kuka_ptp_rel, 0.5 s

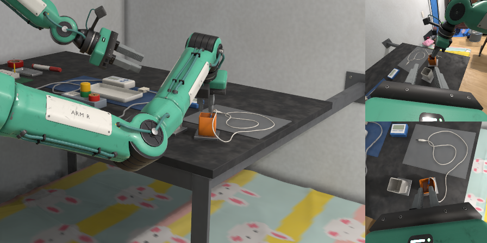R joints 63 19 -31 62 46 -83 169, 848 -233 93, 44 25 -86, 48 -88 -1, 15. L joints 125 5 -144 91 -24 -17 -42, 744 -77 206, 65 -64 -41, -76 -51 -40, 40. Torso joints 544. Camera -430 -1157 570, 75 59 -31, 62 -78 2

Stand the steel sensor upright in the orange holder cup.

R: PTP_REL {A1 0.01, A2 1.23, A3 0.92, A4 4.51, A5 0.41, A6 -3.64, A7 1.94}
L: PTP_REL {A1 -0.05, A2 0.01, A3 0.02, A4 -0.06, A5 -0.03, A6 0.05, A7 0.00}
